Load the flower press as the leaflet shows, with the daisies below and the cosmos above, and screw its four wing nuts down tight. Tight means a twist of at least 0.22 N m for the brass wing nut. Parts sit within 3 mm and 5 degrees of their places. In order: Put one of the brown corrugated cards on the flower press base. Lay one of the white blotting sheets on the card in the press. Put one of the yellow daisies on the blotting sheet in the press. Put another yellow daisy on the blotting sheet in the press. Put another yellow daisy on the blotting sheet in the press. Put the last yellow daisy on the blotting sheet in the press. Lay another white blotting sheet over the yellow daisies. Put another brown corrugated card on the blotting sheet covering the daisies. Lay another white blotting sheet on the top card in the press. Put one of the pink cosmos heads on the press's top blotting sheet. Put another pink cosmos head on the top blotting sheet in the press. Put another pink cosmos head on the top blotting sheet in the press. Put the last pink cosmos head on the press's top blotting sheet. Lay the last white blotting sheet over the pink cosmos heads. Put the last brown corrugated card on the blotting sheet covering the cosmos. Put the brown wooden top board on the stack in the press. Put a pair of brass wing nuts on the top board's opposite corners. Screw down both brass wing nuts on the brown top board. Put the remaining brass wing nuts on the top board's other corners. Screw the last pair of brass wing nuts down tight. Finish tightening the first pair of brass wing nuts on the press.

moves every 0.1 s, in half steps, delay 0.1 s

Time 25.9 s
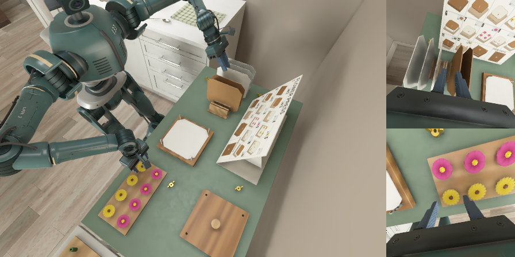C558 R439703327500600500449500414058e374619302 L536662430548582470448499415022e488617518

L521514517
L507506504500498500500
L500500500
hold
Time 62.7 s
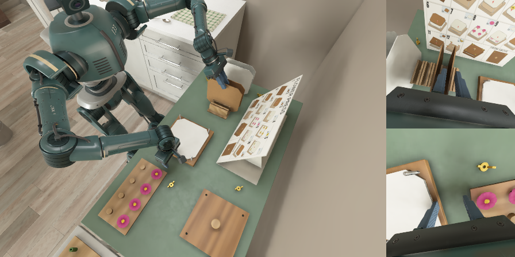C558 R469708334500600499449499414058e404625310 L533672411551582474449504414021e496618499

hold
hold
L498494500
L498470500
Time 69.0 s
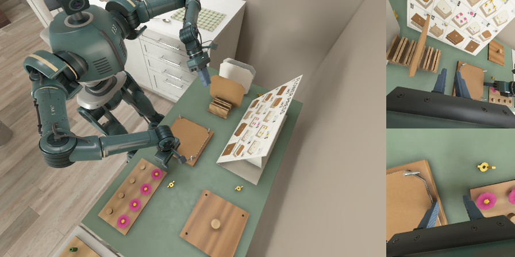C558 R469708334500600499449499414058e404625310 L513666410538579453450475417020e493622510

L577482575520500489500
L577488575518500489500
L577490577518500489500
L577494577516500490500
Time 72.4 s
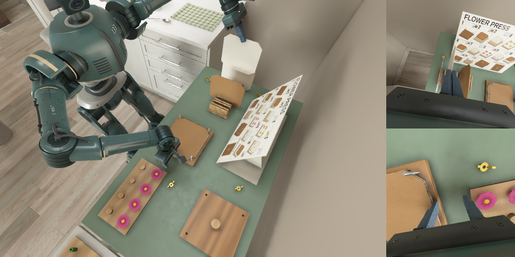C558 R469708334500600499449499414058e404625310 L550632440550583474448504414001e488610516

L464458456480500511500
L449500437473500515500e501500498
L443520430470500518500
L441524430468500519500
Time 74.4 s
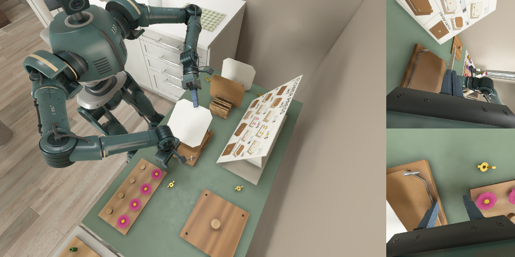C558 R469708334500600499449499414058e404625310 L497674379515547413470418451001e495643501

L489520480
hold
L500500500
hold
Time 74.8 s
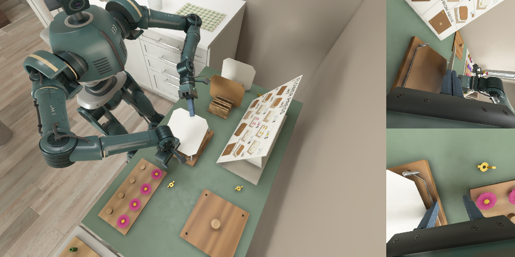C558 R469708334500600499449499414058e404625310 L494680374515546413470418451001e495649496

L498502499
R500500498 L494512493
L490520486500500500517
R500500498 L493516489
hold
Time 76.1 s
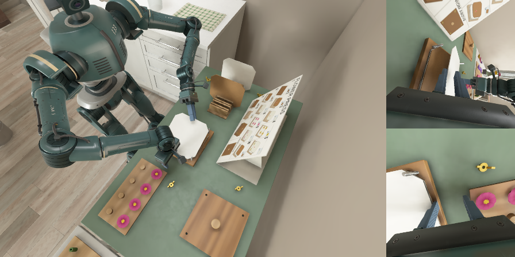C558 R469708333500600499449499414058e404625310 L496692376518555419465426442018e494652495

L509540512515500492500
R500500502 L510530514513500493500
L512518522
L515502527
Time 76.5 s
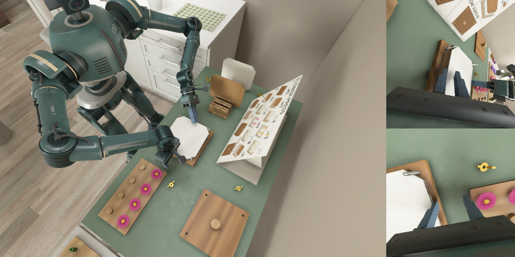C558 R469708334500600499449499414058e404625310 L497701379522563425460436434018e495652493

L509498520
hold
hold
hold
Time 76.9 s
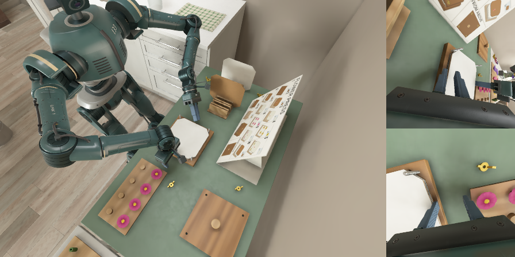C558 R469708334500600499449499414058e404625310 L499701383522563426460437434018e494651497

R500496500 L500496502502500500500
R497482495 L505476513507500496500
R490468486 L509452529513500493500
R479460474 L512430540518500489500
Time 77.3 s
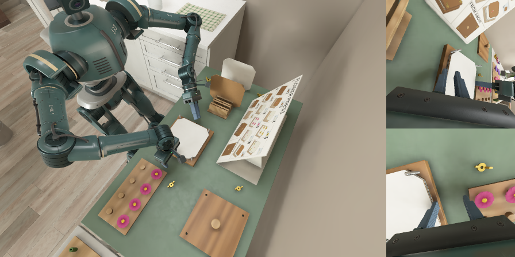C558 R469706333500600499449499414058e403625310 L500698385524565428459440432018e495649497

R466462463 L516420547521500486503e507422521
R455484454 L519416551523500486500
R449508447 L520416553524500488500
R457516453 L525420558524500488500
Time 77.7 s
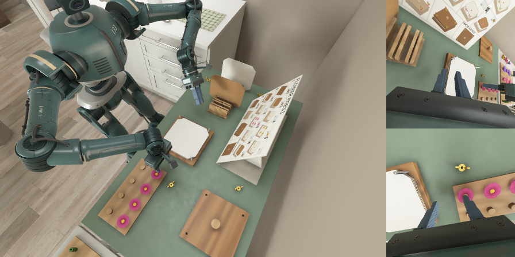C558 R461700324500600499449499414058e394622306 L504680396531573439454456423021e496634502

R469514467 L537428563524500488500
R485508483 L548442568522500488500
L558456574520500489500
R500500500 L565472576518500489500e476478545
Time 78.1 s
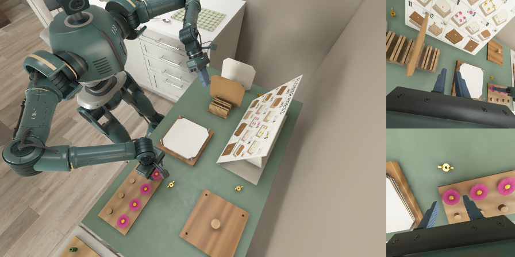C558 R455703319500600500449500414058e386623304 L513666410537579451450473418021e493623510

L569484577516500492500
L571490577515500492500
L571492577515500492500
L573490576514500490500
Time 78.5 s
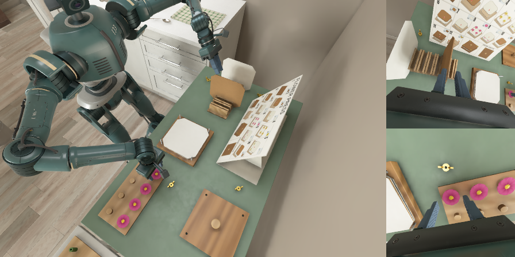C558 R455703319500600499449499414058e386624304 L528663426543582461448486415021e488621520

L573490574514500490500
L571496575515498492500
L568504572513498493500e486496518
Re502494501 L556514556507500496500e491500513
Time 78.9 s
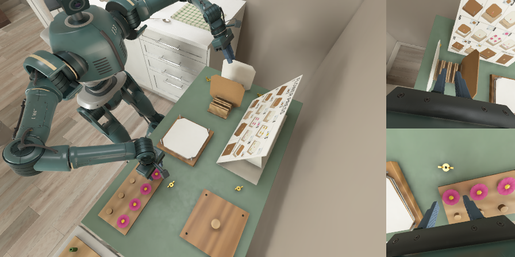C558 R455703319500600499449499414058e386624304 L543662443547583470448498414021e485622526

L540518535503500497500
L521514517
L506506507
hold
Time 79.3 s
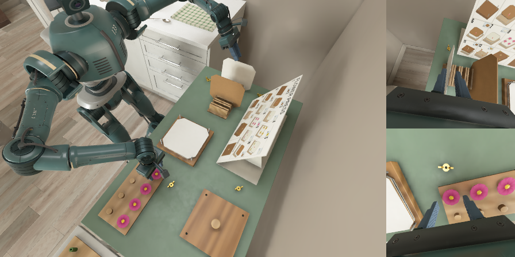C558 R455703319500600499449499414058e386623304 L550665449549582471448501415021e483623528

hold
R500508500500490500500
R500516500500480500500
R500522500500474500500
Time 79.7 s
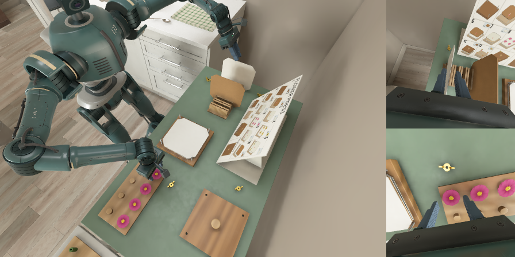C558 R455704319500600499454499411058e386623304 L550665449549582472448501414021e483623528

R500524498500472500500
R500522498500474500500
R500516500500480500500
R500508502500488500500
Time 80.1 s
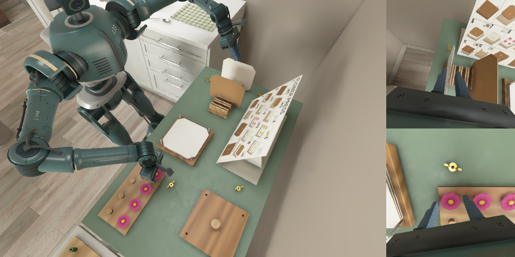C558 R455709318500600499472499404058e387625304 L550665449549582472448501414021e483623528

hold
hold
R500500500500502500484
hold
hold
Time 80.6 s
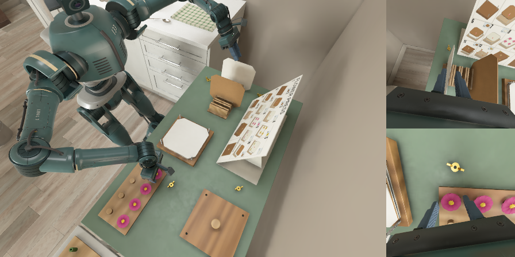C558 R455709319500600499474499403058e388626304 L550665449549582472448501415021e483623528

hold
R500496500
R503470505500504500500
R511440512500508500496
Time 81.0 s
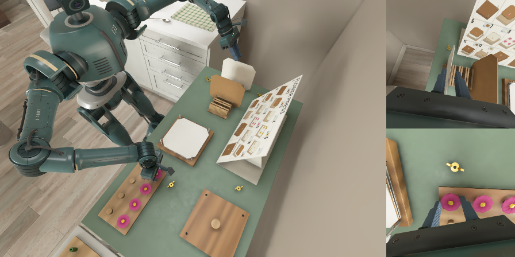C558 R455709319499600499474499403045e387626304 L550665449549582472448501415021e483623528

R528428530500512500500
R545436548500514500500e543468516
R561460563500514500500e569476526
R572484571500512500500e586488536
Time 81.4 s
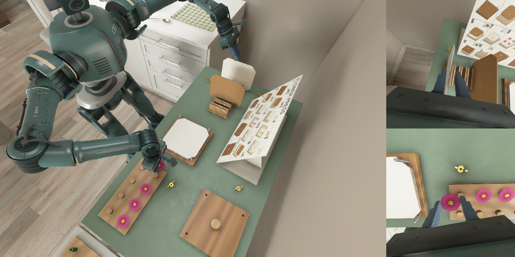C558 R461696325500600499466499406045e392620305 L550664449549582472448501414021e483623528

R575498576500510500500
R576500578502508500500
R576500578502508500500
R576498578500510498500
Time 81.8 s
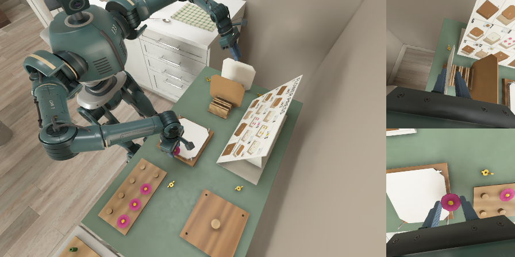C558 R477694340499600500459499409045e410619314 L550665449549582472448501414021e483622528

R573498576500510498500
R573500574500508498500
R570514571500508500500
R564528564500508500500
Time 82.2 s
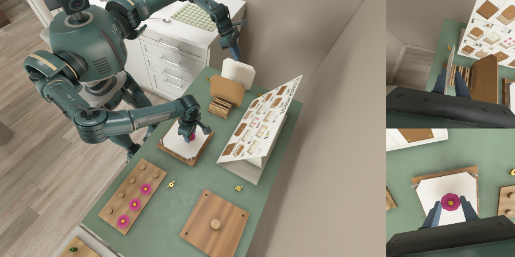C558 R493693357499600499452499412045e427621328 L550665449549582472448501414021e483622528

R539540540
R514546513
R501534498
hold
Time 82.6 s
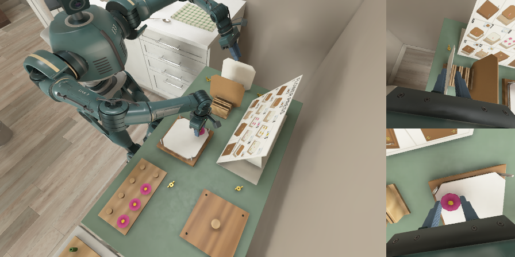C558 R502701366499600499449499414045e435628339 L550665449549582472448501414021e483622528

hold
hold
hold
hold
hold
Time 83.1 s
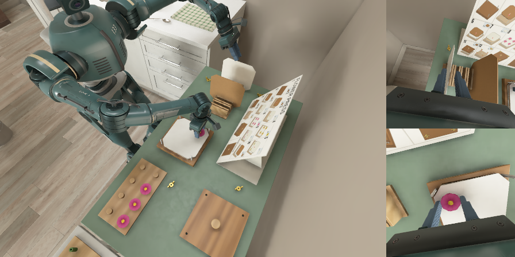C558 R502703366499600499449499414045e435629339 L550665449549582472448501415021e483622528

R498500499
hold
hold
hold
R502508500
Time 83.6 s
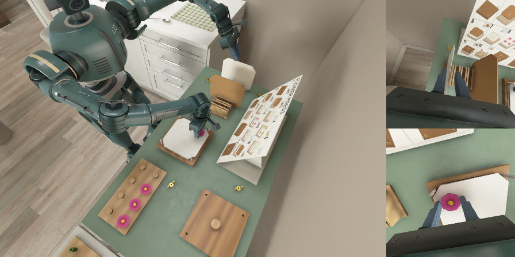C558 R502703365500600499449499414045e435628339 L550665449549582472448501414021e483622528

R504514499500500500513
hold
R500504500
hold
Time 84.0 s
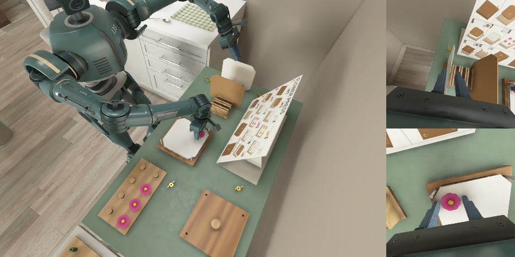C558 R503705365499600499449499414058e436630339 L550665449549582472448501414021e483622528

R500496500
R500468500e497474497 Le500502500
R495440495
R474440471
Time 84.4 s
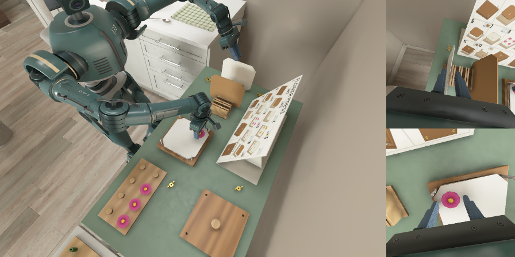C558 R503700365500600499449499414058e435628339 L550665449549582472448501415021e483623528

R451460444
R436482426
R428496419
R425504418
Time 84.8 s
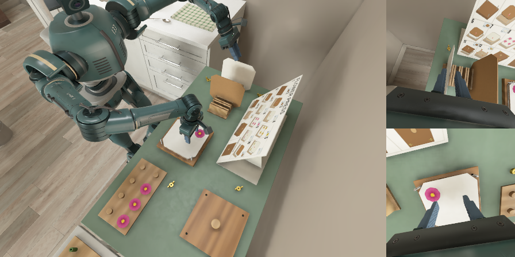C558 R491693353500600499449499414058e426620327 L550665449549582471448501415021e483623528

R428504419
R428504419e422494446
R428504419e420492452
R427506417e417496457
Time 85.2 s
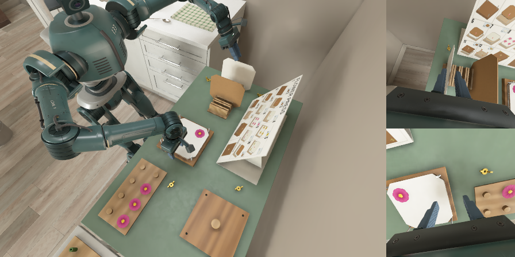C558 R475694336500600500449500414058e409619313 L550665449549582471448501415021e483623528

R427504417
R428504419
R428506419
R430516421
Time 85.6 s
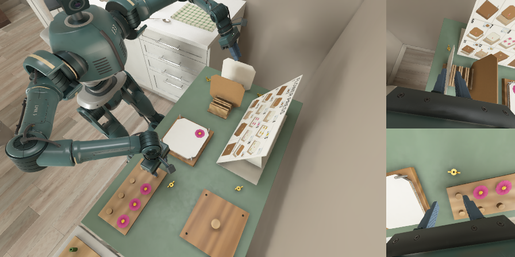C558 R459695318500600500449500414058e390620305 L550664449549582471448501415021e483623528

R436526426
R450536442
R468536463
R483524482
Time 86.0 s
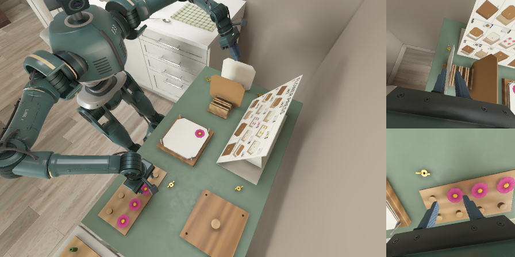C558 R446701304499600500449500414058e376623302 L550664449549582471448501415021e483623528

hold
hold
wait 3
R500500502
hold
